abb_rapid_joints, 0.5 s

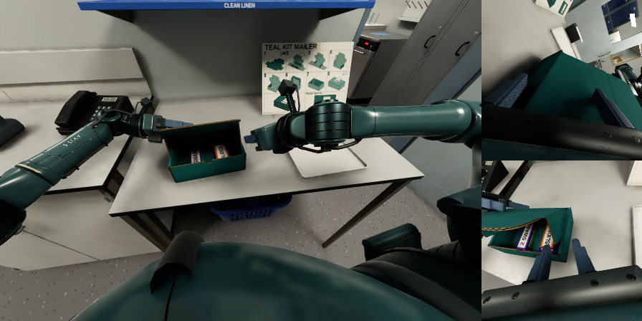R joints 92 66 -90 144 -136 65 72, 434 -161 143, 75 27 -61, 30 -95 -5, 35. L joints 70 26 -70 59 -38 67 -34, 571 17 102, -10 -96 -27, -67 -14 73, 110. Torso joints 307. Base. Head -17 46. Camera 107 -22 416, 66 -20 -72, -29 -96 0
T_ROB_R: MoveAbsJ [91.9,66.4,-89.8,143.7,-135.5,65.2,71.9], vmax, fine, tool0;
T_ROB_R: g_MoveTo 34.9;
T_ROB_L: MoveAbsJ [69.8,26.0,-70.1,58.8,-38.0,67.0,-34.3], vmax, fine, tool0;
T_ROB_L: g_MoveTo 110.0;
Set_torso [306.8];
Set_base [0.0,0.0,0.0];
Set_head [-16.7,46.1];

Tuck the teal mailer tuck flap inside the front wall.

T_ROB_R: MoveAbsJ [92.7,84.5,-88.6,132.1,-81.0,37.2,8.5], vmax, fine, tool0;
T_ROB_L: MoveAbsJ [69.8,25.9,-70.1,58.8,-38.1,67.1,-34.4], vmax, fine, tool0;
Set_base [-0.1,-0.1,0.0];
Set_head [-16.5,46.0];
